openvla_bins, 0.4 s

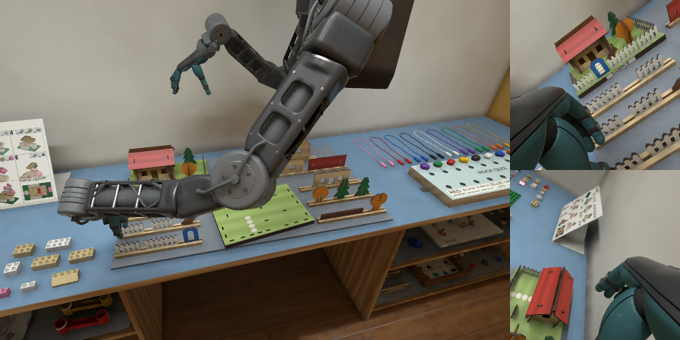R -221 -275 1014, 0 82 57, -100 -5 7, 96, tips 15 -12 123, 21 106 124, 4 106 125, -13 107 122. L -366 162 796, 0 83 56, 23 55 -80, 20, tips 15 -29 124, 23 -65 125, 7 -64 125, -10 -40 67. Base. Camera 705, 0 -82 -57

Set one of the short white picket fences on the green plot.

128 128 128 128 128 128 255 128 128 128 128 128 128 128 128 128 128 128 128 127 147 145 128 128 129 54 128 128 128 128 128 128 128 128 128 128 128 128 128 128 128
